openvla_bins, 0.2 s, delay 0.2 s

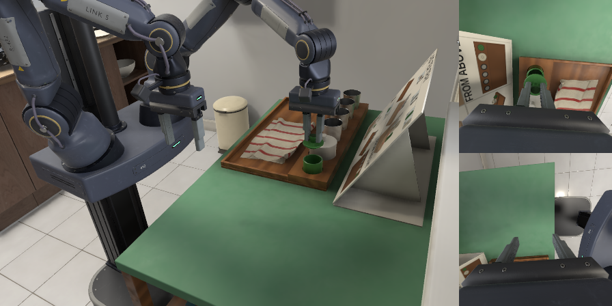R -97 -26 775, 10 85 51, -87 -18 46, 70. L 210 -42 897, 10 86 51, -86 -18 47, 18. Base. Camera 571, -10 -85 -51

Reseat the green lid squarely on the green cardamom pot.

128 128 128 128 128 128 162 129 137 133 128 128 128 0 128 128 128
